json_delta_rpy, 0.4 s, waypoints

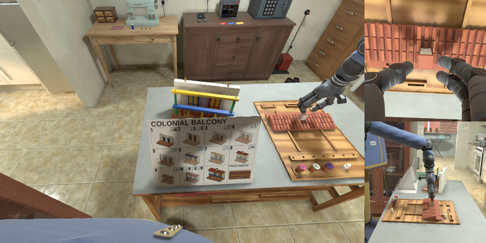R 921 -354 897, 12 6 -99, -42 91 0, 42, tips 0 -33 177, 15 31 178, -15 32 178. Base. Camera 130 23 1482, 60 25 -76, 38 -93 -1

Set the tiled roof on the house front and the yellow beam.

{"arm": {"position": {"x": -0.4, "y": 0.9, "z": -37.5}, "rotation": {"roll": 0.0, "pitch": -0.1, "yaw": 0.0}, "thumb": {"thumb_x": 0.0, "thumb_y": -0.1, "thumb_z": 0.0}, "index": {"index_x": 0.0, "index_y": 0.1, "index_z": -0.1}, "middle": {"middle_x": 0.0, "middle_y": 0.1, "middle_z": -0.1}}}
